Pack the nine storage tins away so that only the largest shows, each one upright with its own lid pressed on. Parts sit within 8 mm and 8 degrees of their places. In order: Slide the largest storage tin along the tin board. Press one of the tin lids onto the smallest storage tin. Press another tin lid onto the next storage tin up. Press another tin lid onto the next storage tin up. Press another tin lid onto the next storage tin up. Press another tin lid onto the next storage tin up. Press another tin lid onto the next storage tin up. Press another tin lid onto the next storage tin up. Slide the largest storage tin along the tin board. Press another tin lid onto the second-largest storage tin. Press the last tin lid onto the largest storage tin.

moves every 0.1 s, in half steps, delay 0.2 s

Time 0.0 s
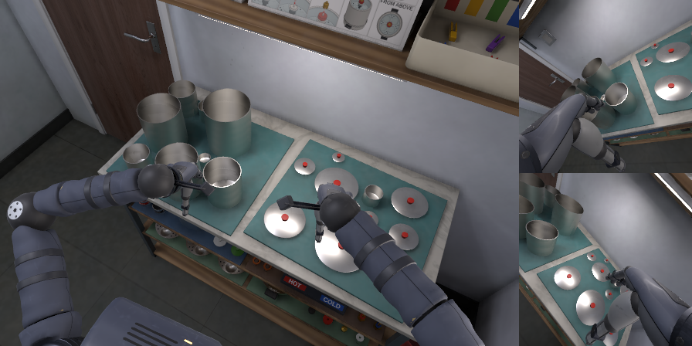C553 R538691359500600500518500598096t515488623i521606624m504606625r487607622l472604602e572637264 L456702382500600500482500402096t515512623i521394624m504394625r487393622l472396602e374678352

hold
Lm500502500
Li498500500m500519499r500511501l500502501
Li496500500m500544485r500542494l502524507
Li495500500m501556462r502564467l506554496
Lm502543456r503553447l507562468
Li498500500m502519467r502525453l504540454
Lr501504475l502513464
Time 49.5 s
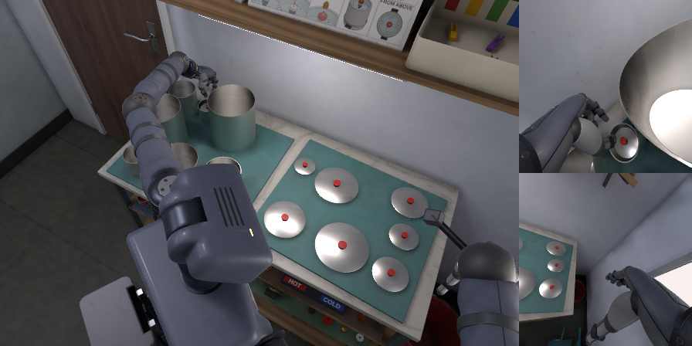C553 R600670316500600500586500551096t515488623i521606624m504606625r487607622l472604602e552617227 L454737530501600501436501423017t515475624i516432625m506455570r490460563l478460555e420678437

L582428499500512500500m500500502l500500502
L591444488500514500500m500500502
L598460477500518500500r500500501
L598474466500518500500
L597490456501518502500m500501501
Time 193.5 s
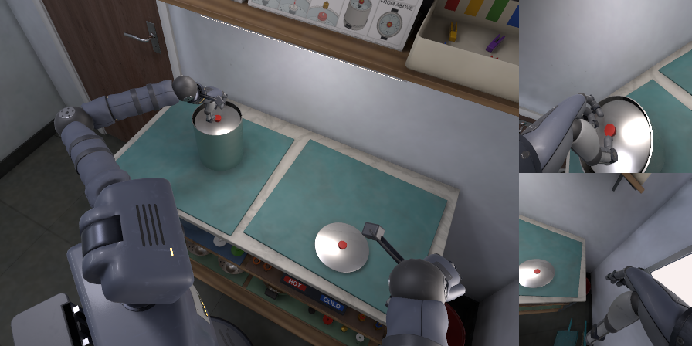C553 R575671310500600500585500552096t515488623i521606624m504606625r487607622l472604602e527616220 L467720474506600502453505412022t516479606i517428607m506456574r490460565l478461559e378677421

L577514427499518503500
L577522427501520502500t500501501i500498501l500500501
L578528429500522500500
L576534429498524501500
L574538430499526503500e559504527
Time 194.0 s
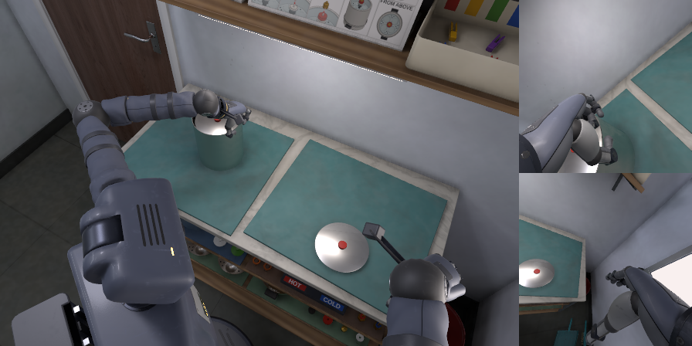C553 R575671310500600500585500552096t515488623i521606624m504606625r487607622l472604602e527616220 L486723457505600501440504420023t516480606i517427607m506456575r490460566l478461560e386677426

L574540430501526502500e563502526
L574538430500526500500e568504522
L574540430500528500500e571508519
L572540431501528502500
L572542431501528502500
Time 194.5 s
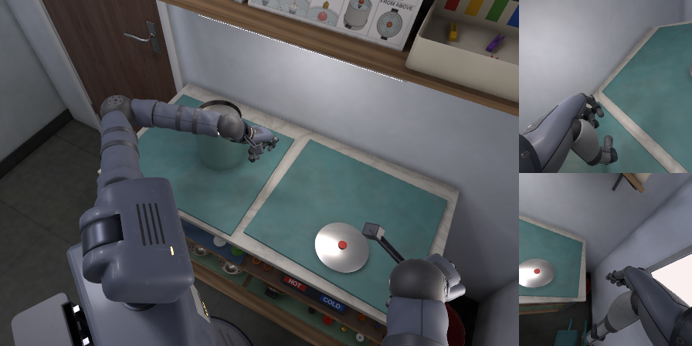C553 R575671310500600500585500552096t515488623i521606624m504606625r487607622l472604602e527616220 L508734436504600500421503439023t516479607i517427608m506456575r490460566l479461560e407679434

L572542431500528500500
L573542433500528500500
L572542431501528502500
L572542431501526502500e586520493
L572540431500526500500e587516489
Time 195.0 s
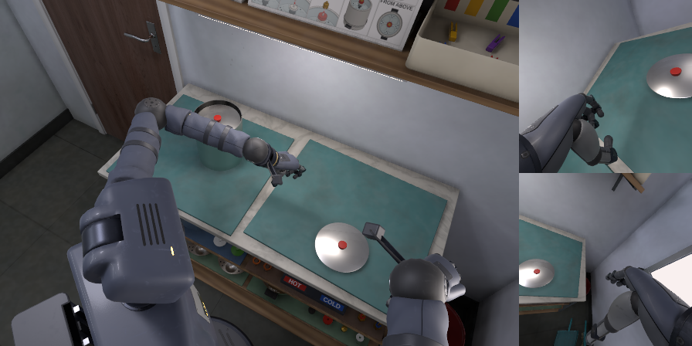C553 R575671310500600500585500552096t515488623i521606624m504606625r487607622l472604602e527616220 L528746418501600499408501462023t516479607i517427608m506456575r490460566l479461560e429684436

L572540431502524499500
L570542431502522499500
L572540429500522500500
L570542431500520500500
L572542431500518500500e583522459
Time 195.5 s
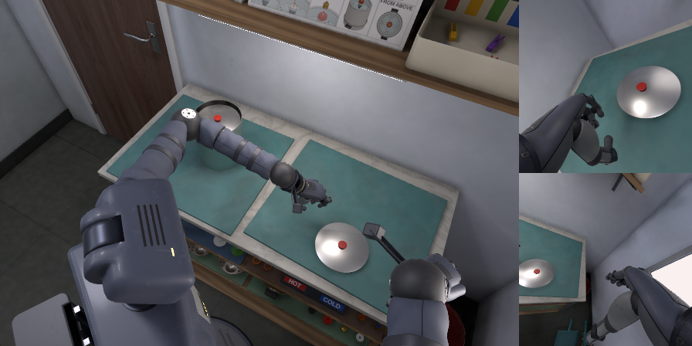C553 R575671310500600500585500552096t515488623i521606624m504606625r487607622l472604602e527617220 L548757399500600500401500483023t516479607i517427608m506456575r490460566l479461560e453691430

L570544431500516500500e582522453
L569542434502514499500e576524448
L558536444502512499500
L544528459499508498500
L521516479499504498500
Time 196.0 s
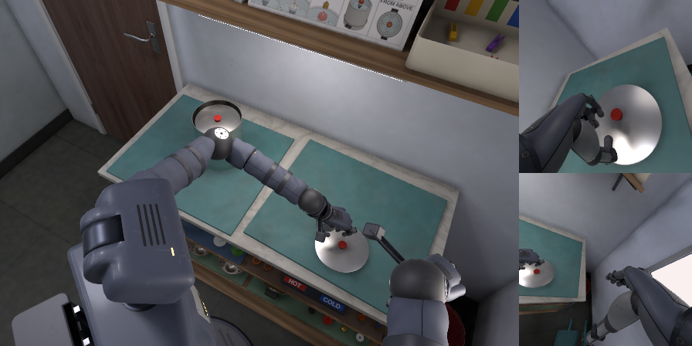C553 R575671310500600500585500552096t515488623i521606624m504606625r487607622l472604602e527616220 L565768383499600500400499497023t516479607i517427608m506456575r490460566l479461560e471696420

hold
hold
hold
hold
hold
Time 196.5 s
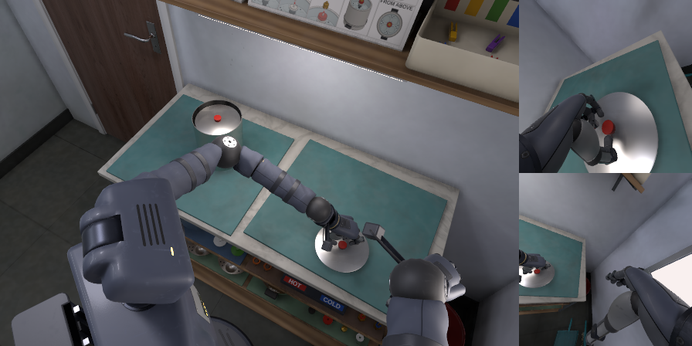C553 R575671310500600500585500552096t515488623i521606624m504606625r487607622l472604602e527616220 L569771379500600500400500500023t516479607i517427608m506456575r490460566l479461560e476699415

L503498501
hold
hold
hold
L501510502
L499520503t501496500i500504500
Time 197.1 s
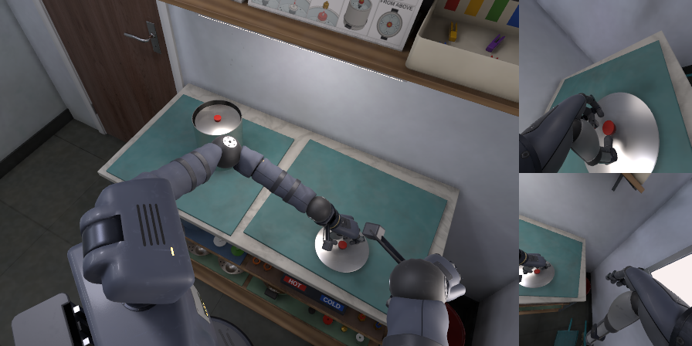C553 R575671310500600500585500552096t515488623i521606624m504606625r487607622l472604602e527616220 L569770379500600500400500500023t516479607i517427608m506456575r490460566l479461560e476699415

L499522503t501495500i500505500
L498518501
L500512500t500497500i500505500
L500508500i501505500
Lt500499500i501505500
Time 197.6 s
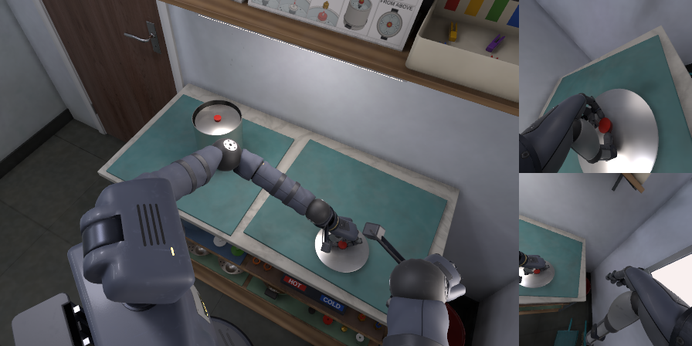C553 R575671310500600500585500552096t515488623i521606624m504606625r487607622l472604602e527616220 L569775379500600500400500500016t517475607i517432608m506456575r490460566l479461560e476701414

Lt500501499i500501499m500500499
Lt500496498i500504498m500500497r500500497l500499498
Lt500491496i501508496l501500497
L500498500t501490497m500500497r500500497
L500490500t501489497i502511496m500500497r500500497l501499497
L497482503m500500497r500500497l501500497
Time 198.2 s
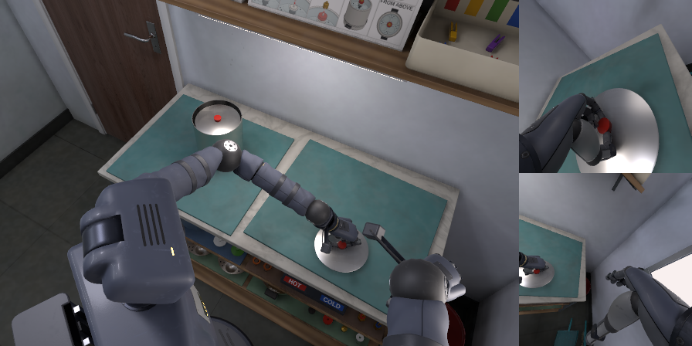C553 R575671310500600500585500552096t515488623i521606624m504606625r487607622l472604602e527616220 L569776379500600500400500500012t517473606i518435607m506456572r490460564l479461557e476702414

L484470516500496500500m500500497r500500497
L470458531500494500500m500500497r500500497l500500498
L453448544500490500500m500500497l500500498e453464544
L444444554500488500500m500500497r500499497l500500498e442460548
R498500501 L439440559500486500500e435464546
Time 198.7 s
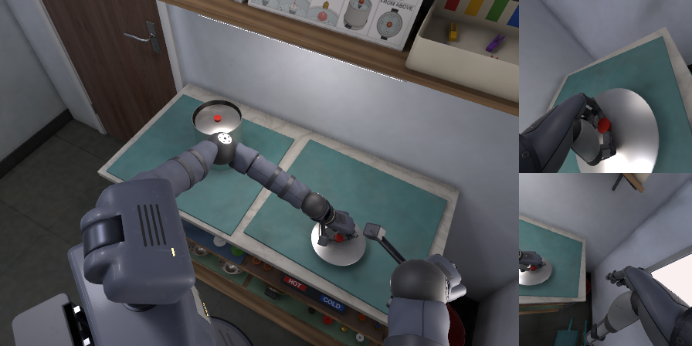C553 R575671310500600500585500552096t515488623i521606624m504606625r487607622l472604602e527616220 L563767385500600500400500495012t517472607i518435608m506456567r490460559l479460554e470696421

L435440561498484501500m500500497l500499499e428462544
L433442561499482503500
L434442563501480502500m500499498r499499499l500499499
L434442563500478500500
L432444564500478500500
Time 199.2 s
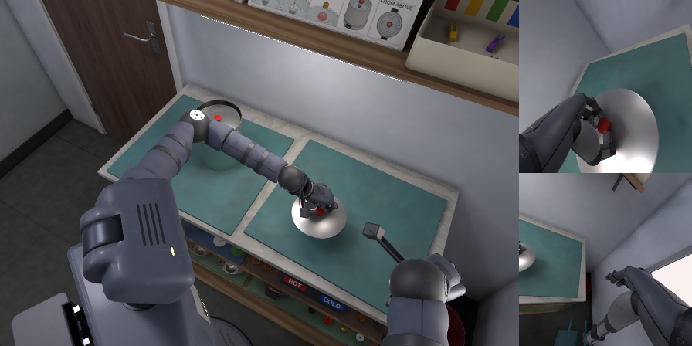C553 R575671310500600500585500552096t515488623i521606624m504606625r487607622l472604602e527616220 L546751402500600500402500479012t517472607i518435608m506456563r490459557l479460552e450687432

L433446566499476503500r500499499l500499499
L433446566499476503500
L433446566500474500500e423472508
L432448564500474500500e423474503
L431450566501474502500e427478500
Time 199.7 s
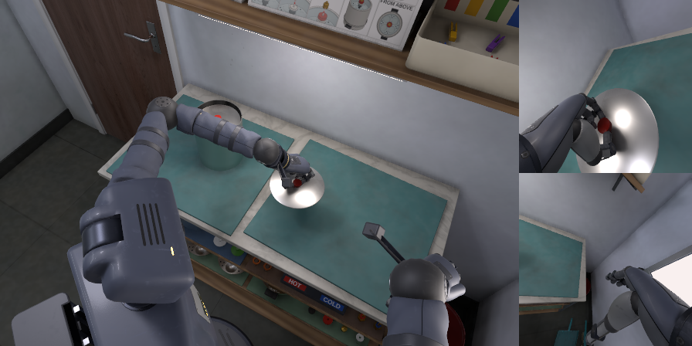C553 R575671310500600500585500552096t515488623i521606624m504606625r487607622l472604602e527616220 L527736419501600500409500458012t517472607i518435608m506455563r490458556l478458551e428680436

L431452566501474502500e429484495
L431454566501474502500e430488491
L430456569500474500500e431486486
L428462569500476500500e432492486
L426466570501476502500
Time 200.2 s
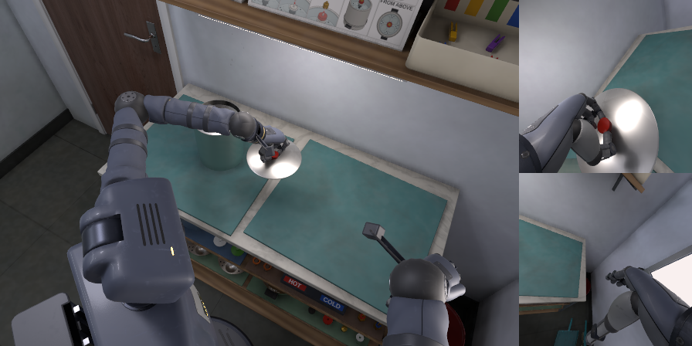C553 R575671310500600500585500552096t515488623i521606624m504606625r487607622l472604602e527616220 L508724437500600500422500437012t517472607i518435608m506455563r490458556l478458551e409676434

L424472571499476503500
L425476574500476500500
L425484574500476500500
L423492573501478502500
L423500573500480500500
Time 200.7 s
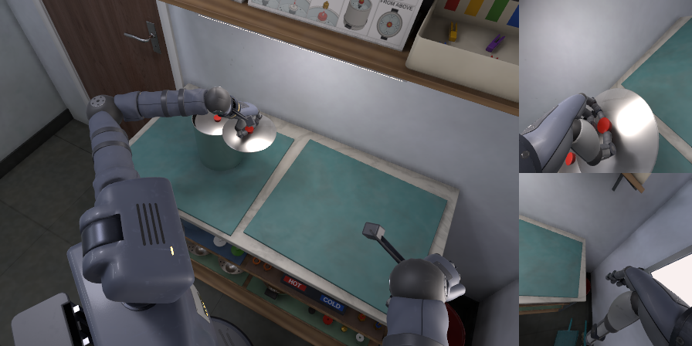C553 R575671310500600500585500552096t515488623i521606624m504606625r487607622l472604602e527616220 L488717457500600500438500421012t517472607i518435608m506455563r490458556l478458551e392676429

L424506572500482500500
L428512569500484500500t502490496r500499500
L432520564503486501500
L444524554503488501500
L456524541500492500500
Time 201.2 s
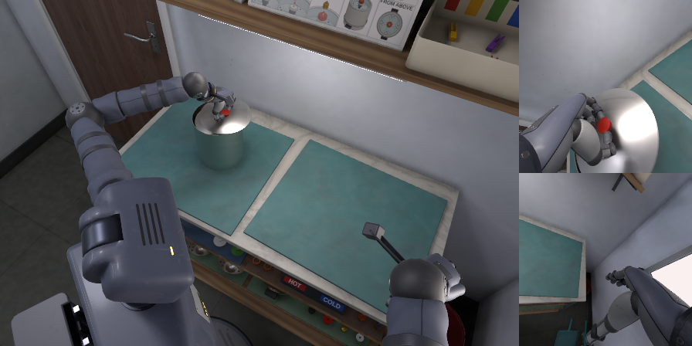C553 R575671310500600500585500552096t515488623i521606624m504606625r487607622l472604602e527616220 L468719476500600500452500412012t518472607i518435608m506455563r490457556l478458551e381676423

L478514522500496500500
L494504506
hold
hold
hold
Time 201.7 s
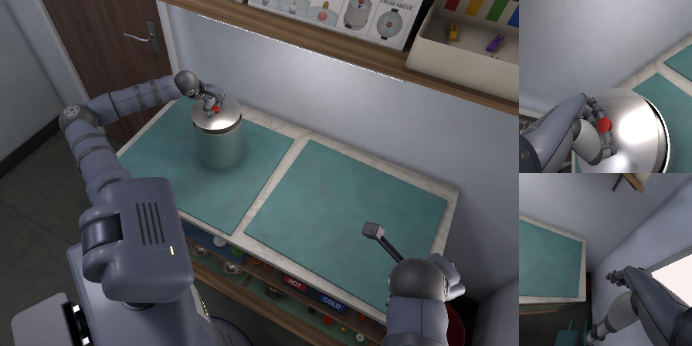C553 R575671310500600500585500552096t515488623i521606624m504606625r487607622l472604602e527616220 L462723481500600500455500411012t518472607i518435608m506455563r490457556l478458551e379676422

hold
L501500496
L502500493
L501500491
L501500491e497506499
L501500491502500499500e500506500
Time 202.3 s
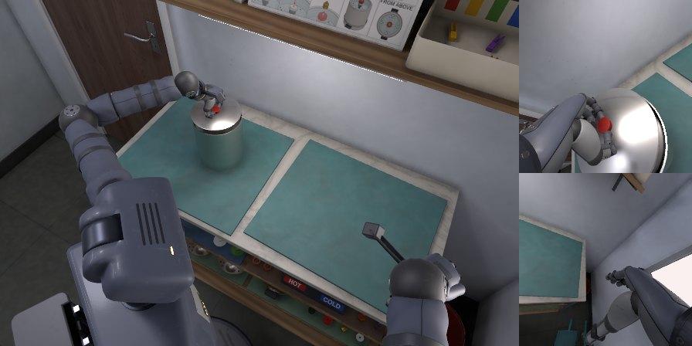C553 R575671310500600500585500552096t515488623i521606624m504606625r487607622l472604602e527616220 L462723480500600500455500411012t518472607i518435608m506455563r490457556l478458551e379676422

L502500493e500502500
L503502495e500500500
L501508497e503500501
L500510500501500502500e503500501
L500512500e503500501
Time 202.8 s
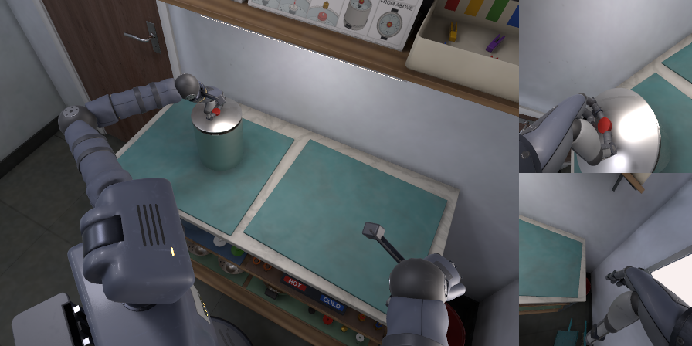C553 R575671310500600500585500552096t515488623i521606624m504606625r487607622l472604602e527617221 L463724479500600501455501411012t518472607i518435608m506455563r490457556l478458551e379677421

L500512500e500500500
L499510498e500500500
L499510498e500500500
L500514500e500500500
L500518500e500500500
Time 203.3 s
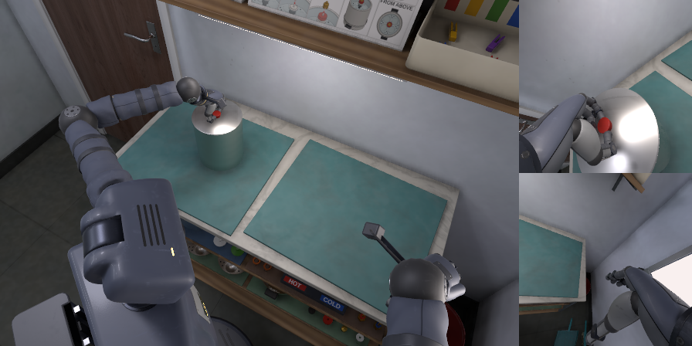C553 R575671310500600500585500552096t515488623i521606624m504606625r487607622l472604602e527617221 L463726479500600501455501411012t518472606i518435607m506455563r490457556l478458551e379677421

L500522500498500501500e500502500
L500526500
L498530501
L498536501
L498540501
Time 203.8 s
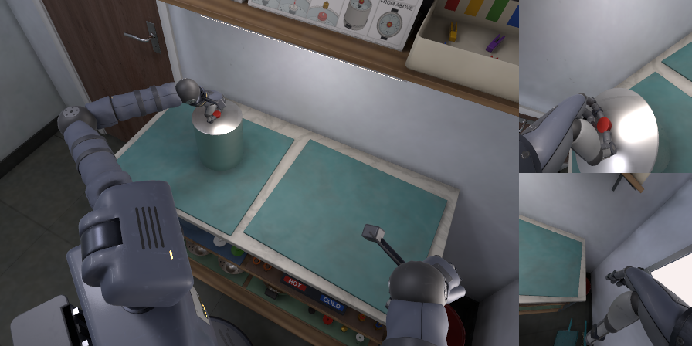C553 R575671309500600500585500552096t515488623i521606624m504606625r487607622l472604602e527617221 L463727479501600502456502410011t518472605i518435607m506455563r490457556l478458551e379677421

L499542503
L499546503
L502506508498500501500
hold
hold
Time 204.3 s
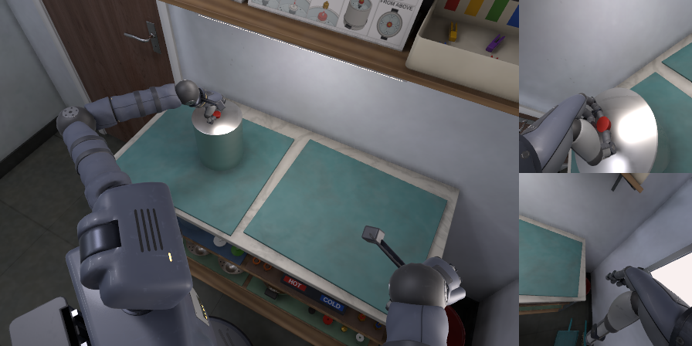C553 R574671308500600501585500552096t515488623i521606624m504606625r487607622l472604602e527617220 L463727478501600502456503410011t518471604i518434606m506455563r490457556l478458551e379677421

hold
hold
hold
L502504506
L502500506
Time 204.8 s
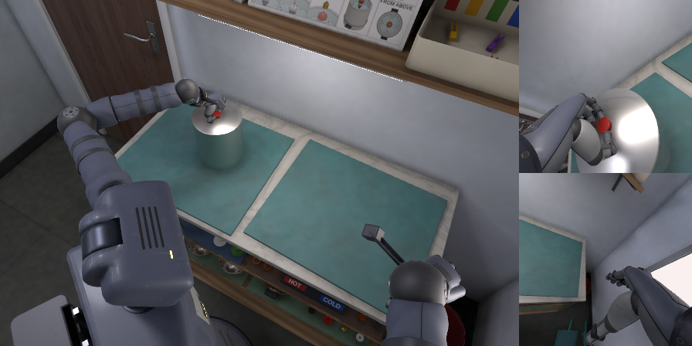C553 R575671309500600500585500552096t515488623i521606624m504606625r487607622l472604602e527617220 L463727479501600502456502410012t518472606i518436607m506455563r490457556l478458551e378677421

L502496506
L501492504
hold
hold
hold
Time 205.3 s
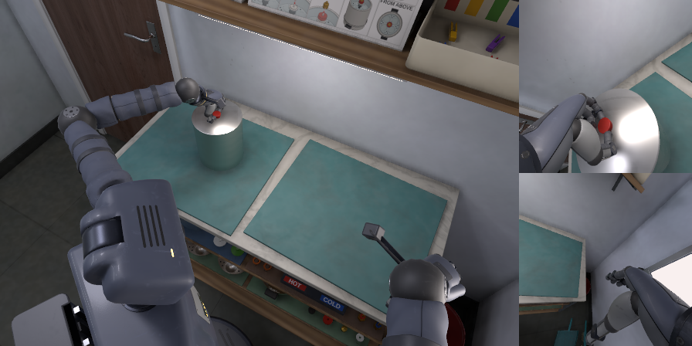C553 R575671310500600500585500552096t515488623i521606624m504606625r487607622l472604602e527617220 L463726479501600501456502410012t519473607i518436608m506455563r490457556l478458551e378677421

L500500500500500500500t500490495
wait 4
L500500500
hold
hold
hold
Lt500495498i501505498
Lt500501500i500501500
Lt500502500i500499500
Lt500503500i500498500
Lt499504500i499496500
Lt499506501i499493500m500501503r500502502l500501502
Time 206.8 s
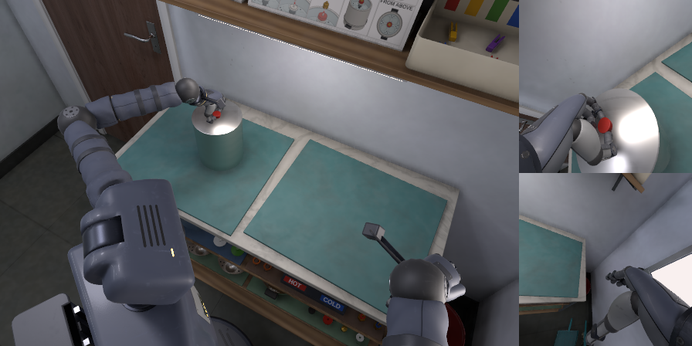C553 R575671310500600500585500552096t515488623i521606624m504606625r487607622l472604602e527617221 L463726479501600501456502410015t518474607i518434608m506455563r490457556l478458551e378677421

Lt498505500i498493500m500501507r500503504l500501503
Li499494499m500502507r500502507l501502506
Lt499501499i500498499m500501507l500500504
Li500501500m500500505r500500504l500500502
L500492500r500500502l500500502
